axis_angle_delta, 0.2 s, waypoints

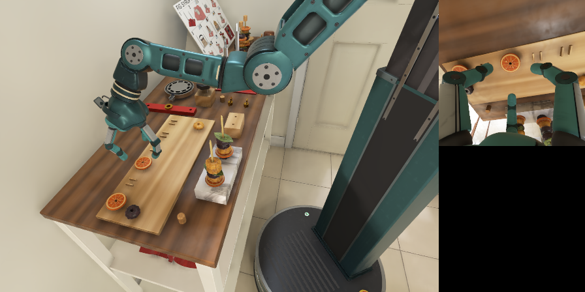R 544 -224 921, 0 1 -100, -98 -19 0, 76, tips 0 -46 152, 40 23 152, -40 23 152. Base. Camera 478 296 1356, -20 -70 -69, -94 34 -7

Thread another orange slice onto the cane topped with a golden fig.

position: 0.5 -0.4 -0.7; rotation: -0.52 -0.85 0.00 0.6; gripper: 7.7; thumb: 0.0 0.0 0.0; index: 0.0 0.0 0.0; middle: 0.0 0.0 0.0
base: 0.0 0.0 0.0
